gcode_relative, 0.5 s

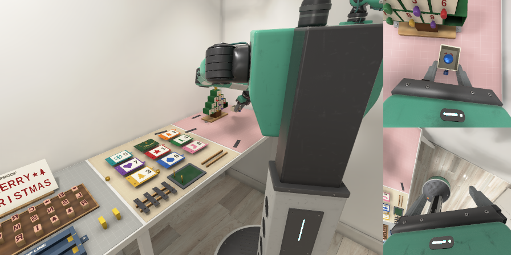R 492 -304 1244, 0 0 -100, 0 -100 0, 110. L 744 175 853, 32 38 -87, 75 -66 -1, 47. Base. Camera -631 201 1366, 88 20 -43, 20 -98 -6

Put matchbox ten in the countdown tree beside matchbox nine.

T1 G91 G1 X-0.1 Y0.0 Z0.0
T2 G91 G1 X35.1 Y29.2 Z-0.2 A0.0 B-0.1 C6.0 S43.0
